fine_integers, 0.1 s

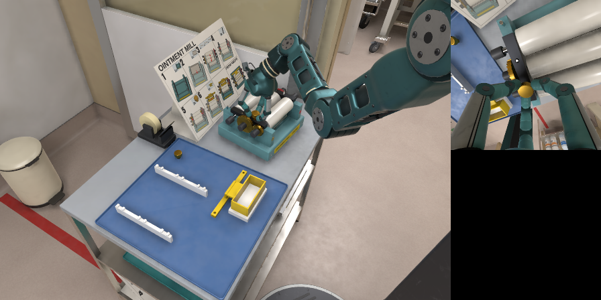R 561 6 158, 3 8 -100, -38 -92 -9, 21, tips 0 -19 151, 16 9 151, -17 10 152. Base. Camera -151 412 825, 64 -27 -72, -39 -92 0
56122,616,15840,-29986,5925,-230,2115,0,-1857,15115,1622,937,15092,-1674,966,15179,0,0,0

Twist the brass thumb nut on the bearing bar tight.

56081,740,15931,-27701,12899,-14,615,0,-657,14515,122,37,14192,26,-34,14179,0,0,3
